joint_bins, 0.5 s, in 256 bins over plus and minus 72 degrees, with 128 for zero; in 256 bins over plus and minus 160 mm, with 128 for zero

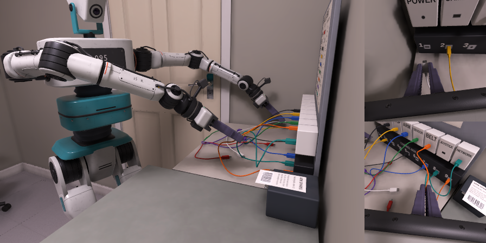R joints 94 -4 -116 68 63 -16 -132, 599 225 928, 47 67 -57, 82 -57 0, 4. L joints 79 85 -105 70 75 -24 32, 504 743 859, 60 36 -71, 51 -86 0, 16. Torso joints 352. Base. Camera 1013 -391 1193, -71 64 -27, 68 73 -4

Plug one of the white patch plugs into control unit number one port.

128 128 128 128 128 128 128 1 119 115 132 96 211 129 35 0 129 128 128 128
